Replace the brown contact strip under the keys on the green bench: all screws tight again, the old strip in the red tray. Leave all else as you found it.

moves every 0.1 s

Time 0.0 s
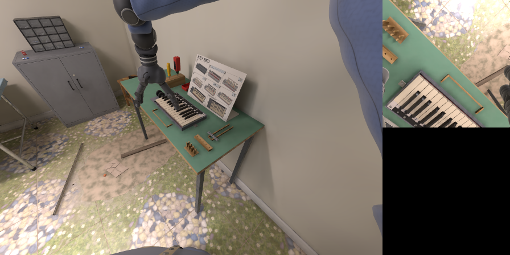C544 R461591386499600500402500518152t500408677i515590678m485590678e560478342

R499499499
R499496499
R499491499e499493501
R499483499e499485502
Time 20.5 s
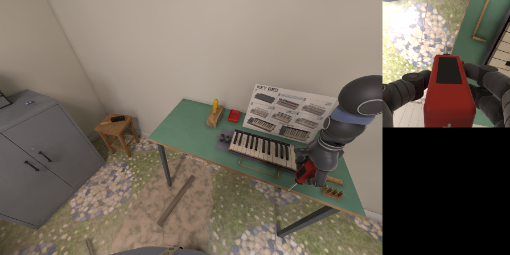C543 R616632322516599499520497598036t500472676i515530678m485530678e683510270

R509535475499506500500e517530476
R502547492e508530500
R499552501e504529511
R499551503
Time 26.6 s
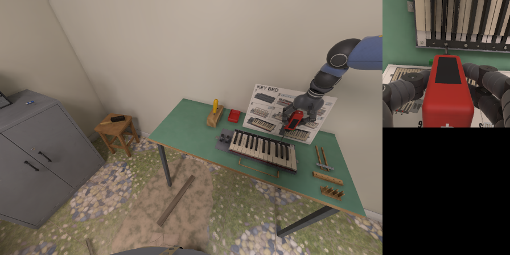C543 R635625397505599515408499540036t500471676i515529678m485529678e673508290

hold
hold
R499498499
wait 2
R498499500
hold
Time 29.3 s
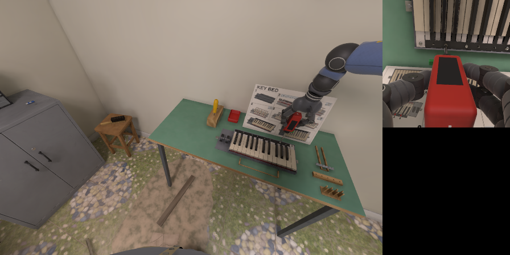C543 R636628397505599516408499540035t500472676i515530678m485530678e675514291

R500508500499500500500
hold
hold
R500508500
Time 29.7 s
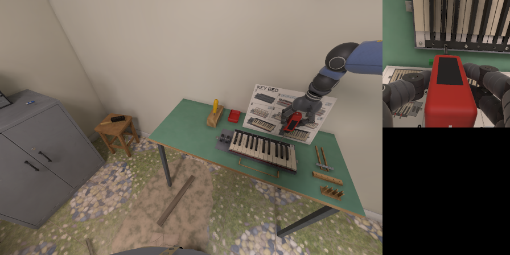C543 R636627398505599516408499540035t500472676i515530678m485530678e675514291

hold
hold
hold
R500509500
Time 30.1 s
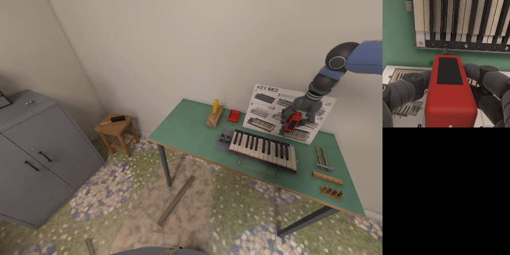C543 R636627398505599516408499540035t500472676i515530678m485530678e675514291

hold
R501508500
hold
R500508500
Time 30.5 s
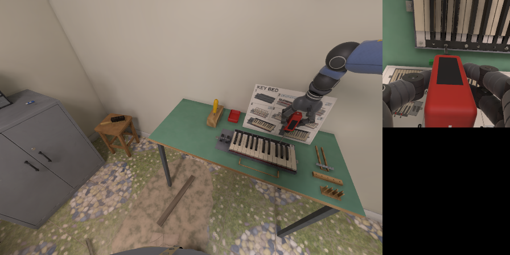C543 R636627397505599516408499540035t500472676i515530678m485530678e675514291

hold
hold
R500507500
hold
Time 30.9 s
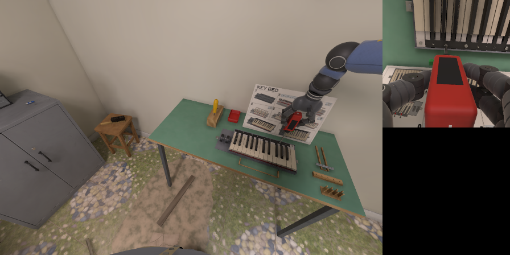C543 R636627397505599516408499540035t500472676i515530678m485530678e675514291

hold
hold
hold
hold
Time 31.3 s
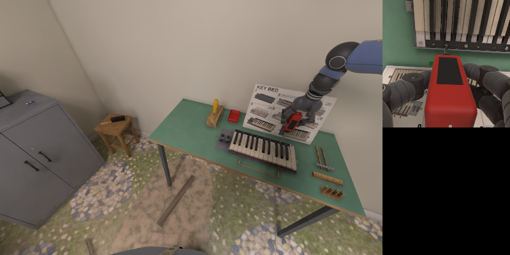C543 R636627397505599516408499540035t500472676i515530678m485530678e675514291

R500502500
R500497500
R497489502
R491482504
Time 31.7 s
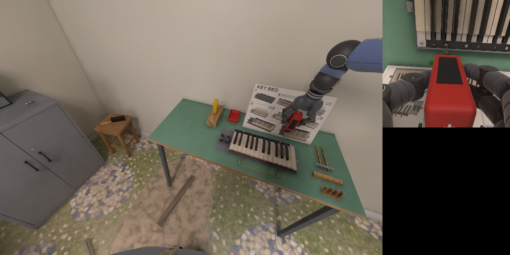C543 R635625397505599515408499540036t500472676i515530678m485530678e674513290

R477486509
R467496513
R472504512
R484508507
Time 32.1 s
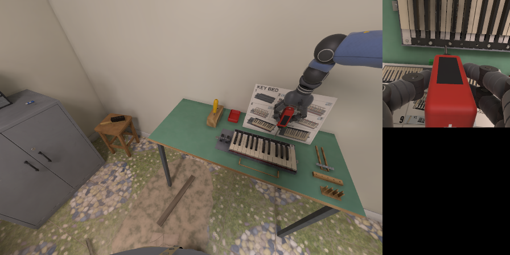C543 R624623402506599515408499540036t500472676i515530678m485530678e670512298

R493506503e501503500
hold
hold
hold
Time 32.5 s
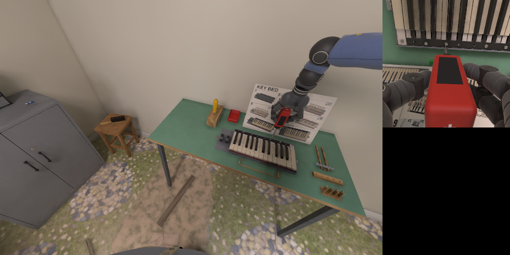C543 R623625402505599515408499540036t500472676i515530678m485530678e668511300

R499504499501500501500
R500508499501500502500
R500508499
R500505500
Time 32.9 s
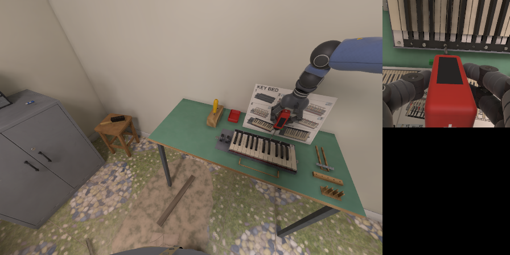C543 R623628402504599516408497540036t500472676i515530678m485530678e670514299

R499505500
R499506499
R499507499
R499509500
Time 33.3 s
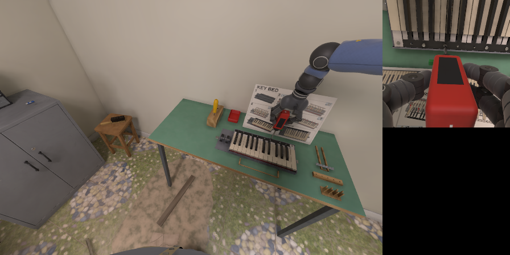C543 R623628403504599516408497540035t500472676i515530678m485530678e670515299

hold
R500508500
hold
R500507500
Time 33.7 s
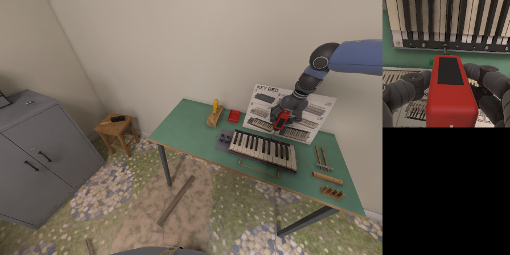C543 R623629403504599517408497540035t500472675i515530678m485530678e671515299

hold
hold
R500507500
hold
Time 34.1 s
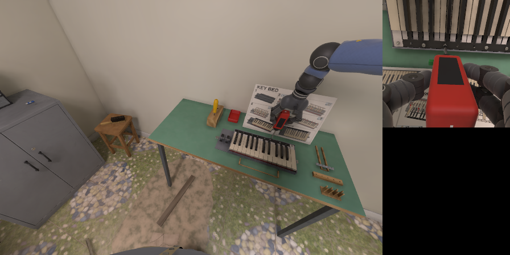C543 R623628403504599517408497540035t500472675i515530678m485530678e671515299

R499507500
R499507500
R500507500
hold
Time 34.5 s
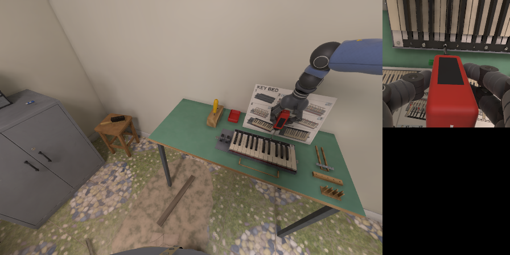C543 R623628403504599517408497540035t500472675i515530678m485530678e671514299

hold
hold
R500508500
R500508500
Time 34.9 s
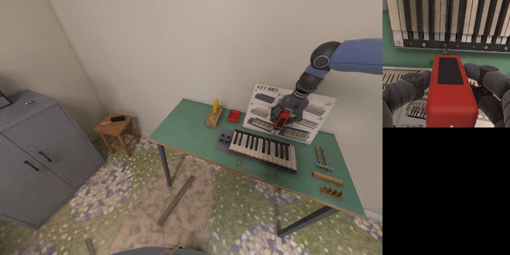C543 R623628403504599517408497540035t500472675i515530678m485530678e671514299

hold
R499508500
hold
R500508501
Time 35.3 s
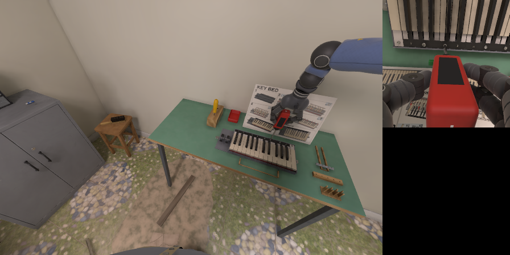C543 R623627403504599517408497540035t500472675i515530678m485530678e671514299

hold
hold
R500508500
hold
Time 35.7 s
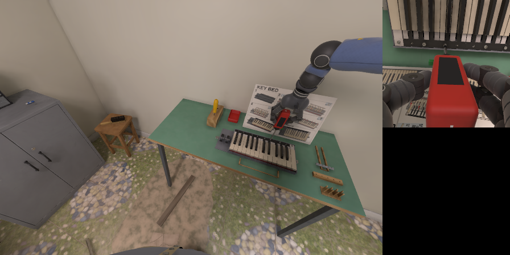C543 R623627403504599517408497540035t500472675i515530678m485530678e671514299

hold
hold
hold
hold
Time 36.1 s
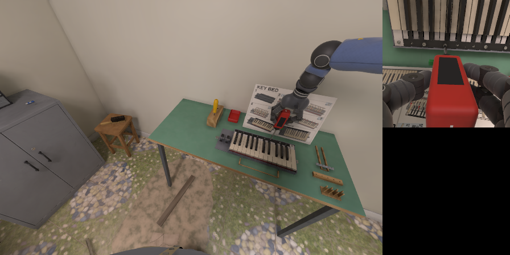C543 R623627403504599517408497540035t500472675i515530678m485530678e671514299

hold
hold
hold
R499502500
